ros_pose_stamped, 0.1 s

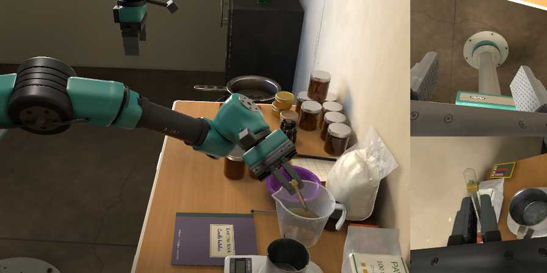R 947 -219 254, 55 -77 -31, -78 -34 -53, 9. L 578 197 368, 0 0 -100, 0 -100 0, 94. Camera 788 -793 753, -2 82 -57, 100 3 2
right_pose: {position: {x: 0.9470, y: -0.2193, z: 0.2538}, orientation: {x: 0.580, y: -0.567, z: 0.576, w: 0.103}}
right_gripper: {position: 0.0094}
left_pose: {position: {x: 0.5779, y: 0.1971, z: 0.3679}, orientation: {x: 1.000, y: 0.000, z: 0.000, w: 0.000}}
left_gripper: {position: 0.0940}

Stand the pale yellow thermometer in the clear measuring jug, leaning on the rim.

right_pose: {position: {x: 0.9500, y: -0.2104, z: 0.2248}, orientation: {x: 0.580, y: -0.566, z: 0.577, w: 0.102}}
right_gripper: {position: 0.0004}
